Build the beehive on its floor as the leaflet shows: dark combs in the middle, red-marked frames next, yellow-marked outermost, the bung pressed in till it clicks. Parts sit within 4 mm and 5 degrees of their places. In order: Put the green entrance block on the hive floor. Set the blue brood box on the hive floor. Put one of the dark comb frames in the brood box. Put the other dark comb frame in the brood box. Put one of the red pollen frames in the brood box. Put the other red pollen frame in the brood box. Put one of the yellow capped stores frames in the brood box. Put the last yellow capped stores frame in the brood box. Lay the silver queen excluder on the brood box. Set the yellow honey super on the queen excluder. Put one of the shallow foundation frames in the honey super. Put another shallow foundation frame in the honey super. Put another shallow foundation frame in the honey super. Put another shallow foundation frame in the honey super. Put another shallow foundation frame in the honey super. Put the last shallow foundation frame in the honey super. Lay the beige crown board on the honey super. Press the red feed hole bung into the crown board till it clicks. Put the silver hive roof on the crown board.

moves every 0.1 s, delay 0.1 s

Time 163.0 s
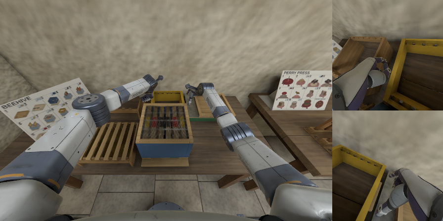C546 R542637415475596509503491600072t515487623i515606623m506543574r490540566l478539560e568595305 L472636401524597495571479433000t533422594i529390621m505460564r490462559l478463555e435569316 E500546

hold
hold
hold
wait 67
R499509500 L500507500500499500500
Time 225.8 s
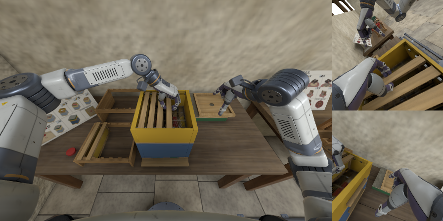C546 R556580339475595516506485599071t515488623i515603624m506543574r490540566l478539560e615597273 L502590341501600499400501501024t515472624i524433626m506433626r489457556l478458551e405547309 E500546

L495474500
L488470499t500501500m500499499r500501502l500501501e493485495
L474476498t500498500i500499500r501504504l501503503e480489488
L458488496t500497500r500501505l500501504e468498481
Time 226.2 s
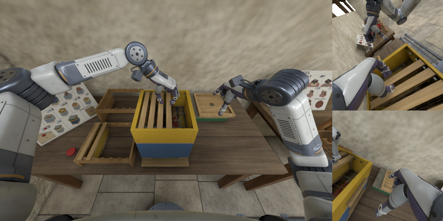C546 R556580339475595516506485599071t515488623i515603624m506543574r490540566l478539560e615597273 L499580341501600499400501501029t515477624i524433626m506432625r490458557l478459551e404543308 E500546

L446498495500500500500r500501503l501501503e461504475
L442502495r500499505l501500505
L442502495500500501500
L442502494500500501500l500500504
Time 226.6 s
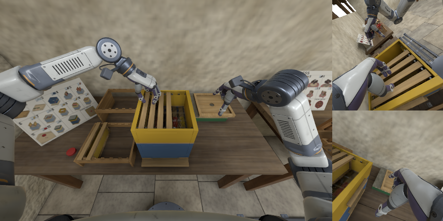C546 R556581339475595516506485599071t515488623i515603624m506543574r490540566l478539560e616597273 L480578340501600499400501500027t515474624i524432626m506432625r490459561l479461556e389544298 E500546

L442502494r500500502e468506467
L443506494500500501500e470505465
L444513495r500501501e474506466
L448523496r500501501
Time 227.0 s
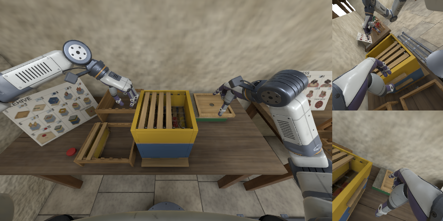C546 R556581339475595516506485599071t515488623i515603624m506543574r490540566l478539560e616597273 L453580337500600500400500500027t515474624i524432626m506432625r490459565l478461560e375547284 E500546

L453533497
L457540497
L460543496
L461543496
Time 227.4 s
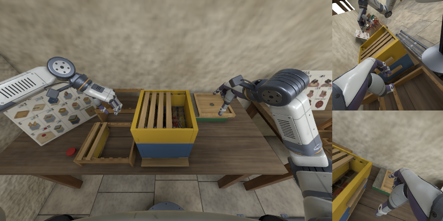C546 R556580339475595516506485599071t515488623i515603624m506543574r490540566l478539560e616597273 L436592335500600500400500500027t515474624i524432626m506432625r490460566l478461560e367552272 E500546

L461544496
L461544497e493505483
L461544497e495505486
L461544497
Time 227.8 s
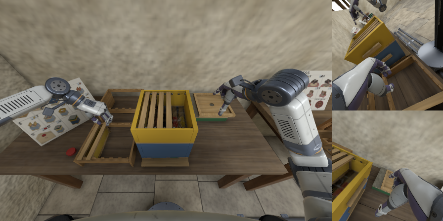C546 R556580339475595516506485599071t515488623i515603624m506543574r490540566l478539560e616597273 L420610334500600500400500500027t515474624i524432626m506432625r490460566l478461560e364556264 E500546

L462544496
L462545496
L469545497
L480545498
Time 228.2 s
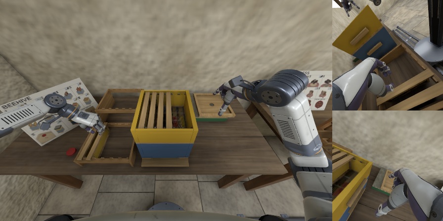C546 R556581339475595516506485599071t515488623i515603624m506543574r490540566l478539560e616597273 L402631332500600500400500500027t515474624i524432626m506432625r490460566l478461560e363560260 E500546

L490538500
L496527500
L500515500
hold
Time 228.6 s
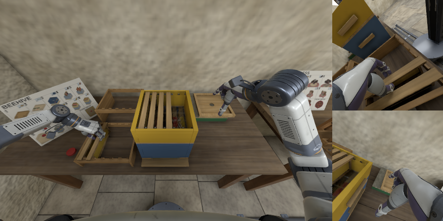C546 R556581339475595516506485599071t515488623i515603624m506543574r490540566l478539560e616597273 L398644332500600499400500500027t515474624i524432626m506432625r490460566l478461560e364565262 E500546

hold
L500500500
hold
Lt500495500i500506500m500504500
hold
Lt500495500i500506500m500504500
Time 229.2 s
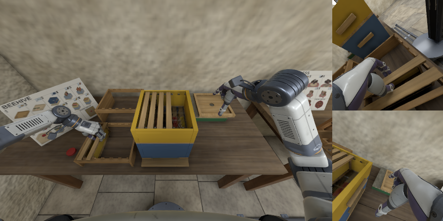C546 R556581339475595516506485599071t515488623i515603624m506543574r490540566l478539560e616597273 L398646332500600500400500500025t515473624i524433626m506433625r490460566l478461560e364566262 E500546

Lt500499500i500502499m501500500
Lt501493498i499505498m500502499r500500499l501500499
L500499500t501486496i499508498m500505498r500500497l501500497
L500498500t502482494i499510497m499508497
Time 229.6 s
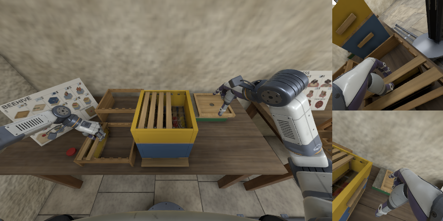C546 R556581339475595516506485599071t515488623i515603624m506543574r490540566l478539560e616597273 L398646332500600500400500500021t515471625i524436626m507435625r490460566l479461559e364566262 E500546

L500489500r500500497l501500497
L500478500i498511497r500500497l500500498e497490497
L500463500l500500498e495485492
L500453500t502483495r500500497l500500498e495485491
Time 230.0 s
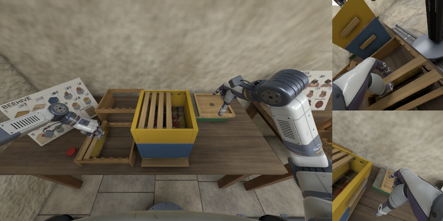C546 R556581339475595516506485599071t515488623i515603624m506543574r490540566l478539560e616597273 L398642332500600500400500500019t515470624i524437626m506436625r490460562l479461556e364564261 E500546

L501446500e495485490
L503446501r500499497l500499498
L511447501
L521450502
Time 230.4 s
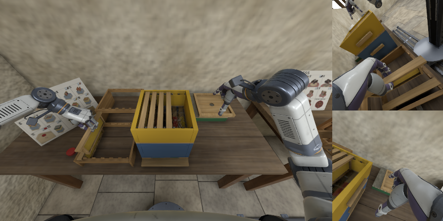C546 R556580339475595516506485599071t515488623i515603624m506543574r490540566l478539560e616597273 L399618332500600500400500500019t515470624i524437626m506436625r490459558l479460553e362558258 E500546

L530454503r500499498l500499498
L536458503
L539460504
L538462503r499498499e505491516
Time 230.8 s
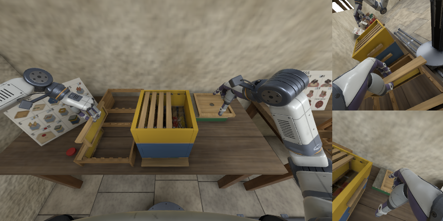C546 R556580339475595516506485599071t515488623i515603624m506543574r490540566l478539560e616597273 L412599333500600500400500500019t515470624i524437626m506436625r490458556l478459551e362554260 E500546

L538461504e508488517
L539461503
L540461503
L539461503
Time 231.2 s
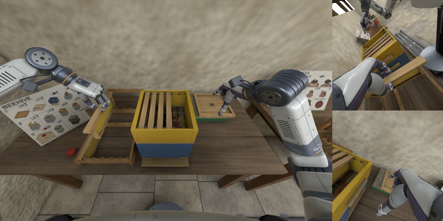C546 R556581339475595516506485599071t515488623i515603624m506543574r490540566l478539560e616597273 L428583334500600500400500500019t515470624i524437626m506436625r490457556l478459551e365550267 E500546

L540461504
L541464504
L546470504e520484528
L550478504e522482527
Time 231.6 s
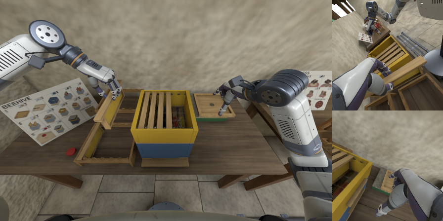C546 R556581339475595516506485599071t515488623i515603624m506543574r490540566l478539560e616597273 L442569336500600500400500500019t515470624i524437626m506436625r490457556l478459551e372545278 E500546

L553488504
L554495505
L555499505
L555500505e531492527
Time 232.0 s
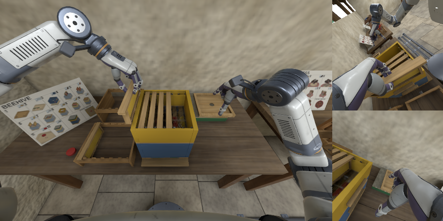C546 R556580339475595516506485599071t515488623i515603624m506543574r490540566l478539560e616597273 L467563338500600499400500500019t515470624i524437626m506436625r490457556l478459551e382539290 E500546

L556500504e534490526
L555500505e535491524
L556500504e539492524
L554500505e540492521
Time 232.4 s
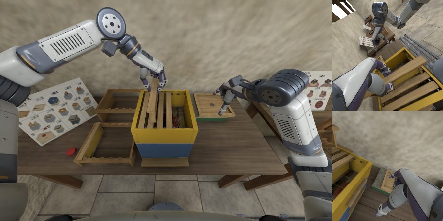C546 R556580339475595516506485599071t515488623i515603624m506543574r490540566l478539560e616597273 L490563340500600499400500500019t515470624i524437626m506436625r490457556l478459551e396536302 E500546

L551499504e539494518
L545500504e537495515
L532504502e525497509
L518507501e514500505
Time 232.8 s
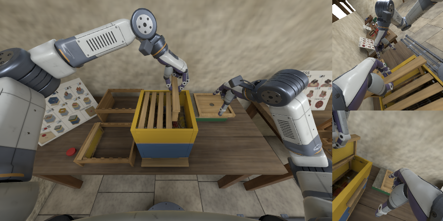C546 R556581339475595516506485599071t515488623i515603624m506543574r490540566l478539560e615597273 L510563341500600499400500500019t515470624i524437626m506436625r490457556l478459551e413533310 E500546

L507505501
hold
L499500500
hold
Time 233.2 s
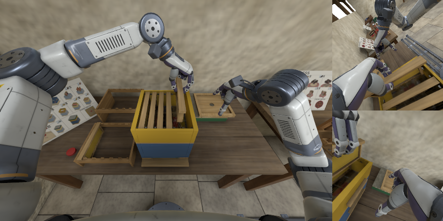C546 R556580339475595516506485599071t515488623i515603624m506543574r490540566l478539560e616597273 L513565342500600500400500500019t515470624i524437626m506436625r490457556l478459551e417533311 E500546

hold
L499506499500499499500
L499512499499498498500
L499516499499499498500
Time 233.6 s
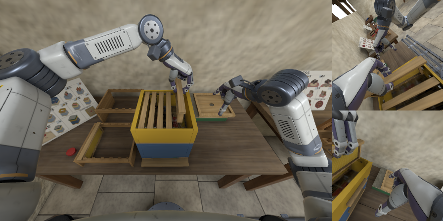C546 R556580339475595516506485599071t515488623i515603624m506543574r490540566l478539560e615597273 L513566342501600500400501499019t515470624i524437626m506436625r490457556l478459551e416534311 E500546

L499517500
L499522500
L498526500
L497530500
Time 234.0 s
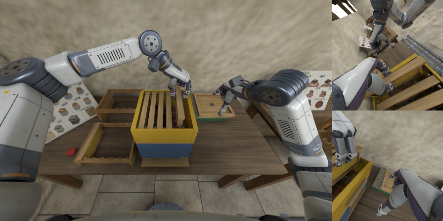C546 R556580339475595516506485599071t515488623i515603624m506543574r490540566l478539560e616597273 L513575341502600499400502499019t515470624i524437626m506436625r490457556l478459551e414538311 E500546

L496532500e495513500
L497526500
L499519500
L500514500
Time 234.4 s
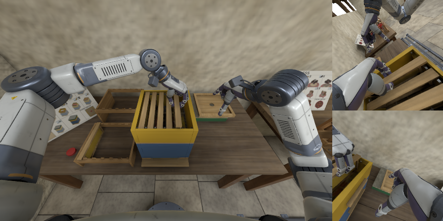C546 R556581339475595516506485599071t515488623i515603624m506543574r490540566l478539560e616597273 L512586341502600499400502499019t515470624i524437626m506436625r490457556l478459551e412544311 E500546

L500512500
L500507500
hold
hold
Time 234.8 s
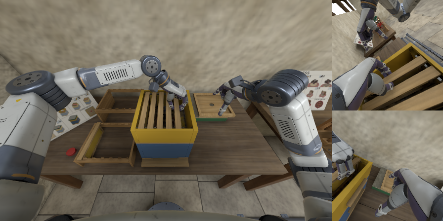C546 R556581339475595516506485599071t515488623i515603624m506543574r490540566l478539560e616597273 L512590341502600499400502499019t515470624i524437626m506436625r490457556l478459551e412547312 E500546

hold
Lt501491498i499506498m500503499
Lt501500500i500501500m500501500
Lt500502500i500498500m500498500
Lt500504500i500497500m500497500
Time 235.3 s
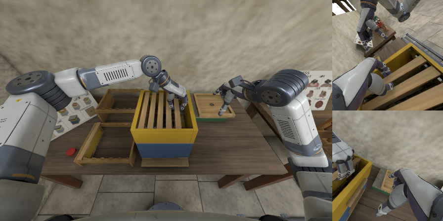C546 R556581339475595516506485599071t515488623i515603624m506543574r490540566l478539560e615597273 L512590341502600499400502499021t514471624i524435626m506435625r490457556l478459551e412547312 E500546

hold
hold
L499500500i500499500m500501500
Lt500505501m500501500
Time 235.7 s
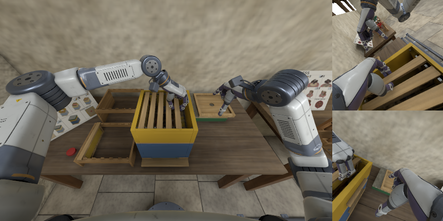C546 R556581339475595516506485599071t515488623i515603624m506543574r490540566l478539560e615597273 L512590341502600499400502499023t515471624i524433626m506432625r490457556l478459551e412547312 E500546

hold
L499499500t500506501
L499493500t500506501
L499483500t500507501
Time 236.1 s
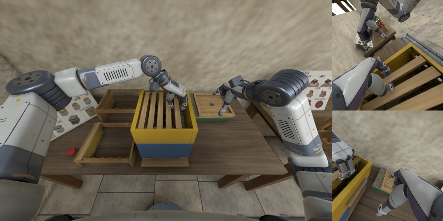C546 R556581339475595516506485599071t515488623i515603624m506543574r490540566l478539560e615597273 L512590341502600499400502499024t514471624i524432626m506433625r490457556l478459551e412547312 E500546

L495475500
L489471499t500502500i500498500r500501501l500500501e492485495
L476477498t500498500i500499500m500499500r500502504l500500503e480489490
L461488496t501497500r500501503l500501503e469497485
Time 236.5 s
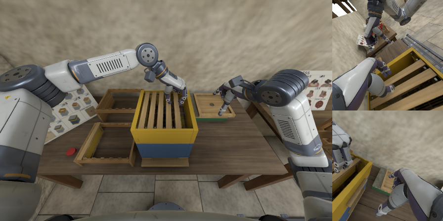C546 R556580339475595516506485599071t515488623i515603624m506543574r490540566l478539560e616597273 L509580341502600499400502499030t514477625i524431626m506433625r490458556l478459551e411543311 E500546

L449497496i500501499r500501506l501502505e461504480
L445500496500500501500l501501503e459505476
L443501496r500500504l500500503e461506474
L445501495500501501500r500500502l500500502e464507473
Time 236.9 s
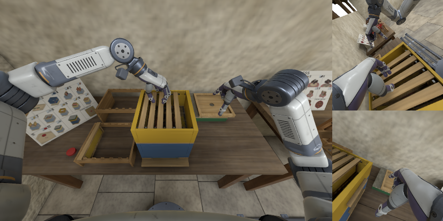C546 R556580339475595516506485599071t515488623i515603624m506543574r490540566l478539560e616597273 L488578340502600500400502499027t515475625i524432625m506432625r490459563l478460556e396543303 E500546

L445502495r500500502e466506471
L444501496l501500501e469504470
L443503496500500501500l501500501
L444505496r500501501
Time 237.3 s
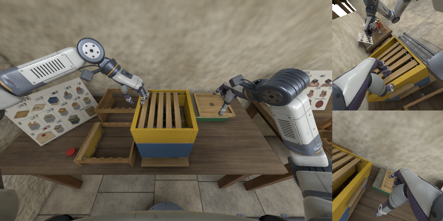C546 R556580339475595516506485599071t515488623i515603624m506543574r490540566l478539560e616596273 L464578338501600500400501500027t515475625i524432625m506432625r490459565l478460558e381545290 E500546

L446512496
L449520496l500501501
L453527497500501501500e483508473
L456533497
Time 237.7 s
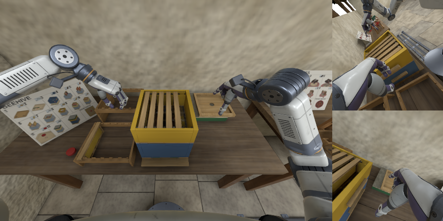C546 R556580339475595516506485599071t515488623i515603624m506543574r490540566l478539560e616596273 L445583336501600500400501499027t515475625i524432625m506432625r490460566l479461559e370549277 E500546

L458537497
L458539497
L458538497
L458538497
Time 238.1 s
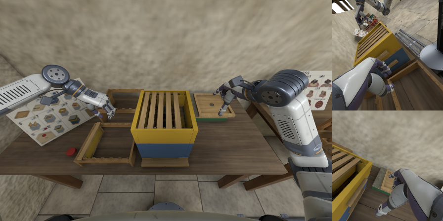C546 R556581339475595516506485599071t515488623i515603624m506543574r490540566l478539560e616597273 L424600335500600500400500500027t515475625i524432625m506432625r490460566l479461560e365554267 E500546

L459538497
L459538497
L458538497
L458538497
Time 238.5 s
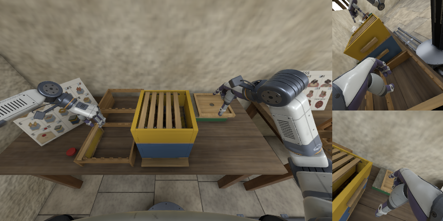C546 R556581339475595516506485599071t515488623i515603624m506543574r490540566l478539560e616597273 L409614334500600500400500500027t515475625i524432625m506432625r490460566l479461560e363558260 E500546

L459538497e499503496
L461539497
L468540498
L480541498
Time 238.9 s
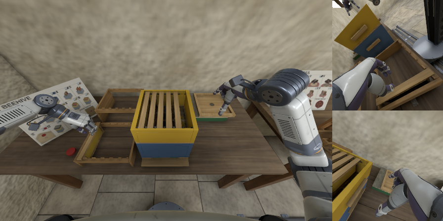C546 R556580339475595516506485599071t515488623i515603624m506543574r490540566l478539560e616596273 L390632332500600500400500500027t515475625i524432625m506432625r490460566l479461560e362559259 E500546

L490535499
L496525500
L500514500
L501506500
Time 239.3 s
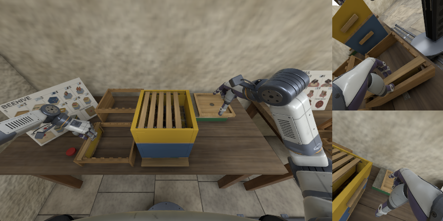C546 R556580339475595516506485599071t515488623i515603624m506543574r490540566l478539560e616596273 L386645332500600500400500500027t515475625i524432625m506432625r490460566l479461560e364564262 E500546

hold
Lt500499500
hold
Lt500494500i500504500m500505500
hold
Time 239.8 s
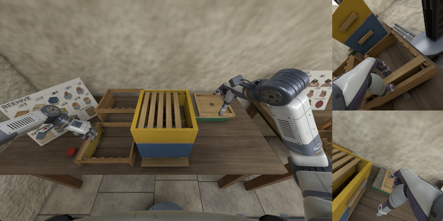C546 R556580339475595516506485599071t515488623i515603624m506543574r490540566l478539560e615596273 L386645332500600500400500500027t515475625i524432625m506432625r490460566l479461560e364565262 E500546

L500503500t500494500i500504500m500505500
Lt500492499i500499500m500499499
Lt500492499i500499500
Lt500492499m500499500
L501501500t500494499
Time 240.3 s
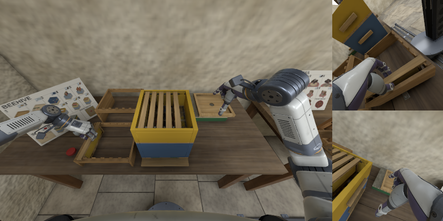C546 R556580339475595516506485599071t515488623i515603624m506543574r490540566l478539560e615597273 L386645332499600500400499500023t515472625i524434625m506434625r490460566l479461560e364565263 E500546

L501492500t500491497i499504499m500503499l500500499
L501480500t501486496i499507498m500507497r500500497l501500498
L500462500t501482494i499510497m500510496l501499497
L501451499r500500497
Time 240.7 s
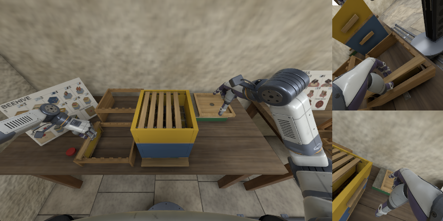C546 R556580339475595516506485599071t515488623i515603624m506543574r490540566l478539560e616596273 L386643332500600500400500500020t515469625i524434625m506434626r490460566l478461559e364563261 E500546

L502444500r500500497l501499497
L505444501r500500497e496483491
L514448502t502483495r500500497l500500498
L525451502r500499497l500500498
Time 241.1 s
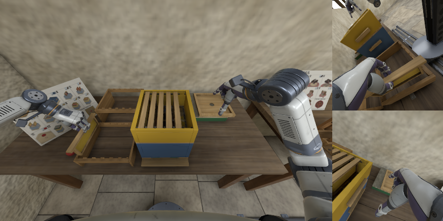C546 R556580339475595516506485599071t515488623i515603624m506543574r490540566l478539560e616596273 L387620332500600501400500500019t515469624i524435625m507434625r490460561l479460555e361558257 E500546

L535457502
L541462503r500499497l500499498
L544464504
L543464504
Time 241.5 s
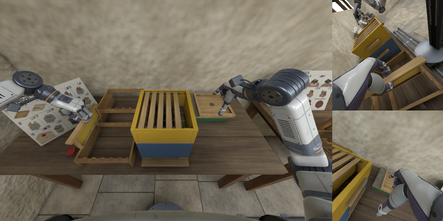C546 R556580339475595516506485599071t515488623i515603624m506543574r490540566l478539560e616597273 L400602333500600500400500500019t515469625i524435625m507435625r490459558l479460553e362554258 E500546

L543465503r500499499l500499499
L544464503e508490519
L544464503e509488521
L544464503r499499499e511488524
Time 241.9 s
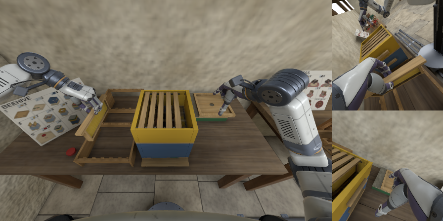C546 R556580339475595516506485599071t515488623i515603624m506543574r490540566l478539560e616597273 L418587334500600500400500500019t515469625i524435625m507435625r490458556l478458551e364551264 E500546

L544465503e513487525
L545464504
L547468504
L549472504
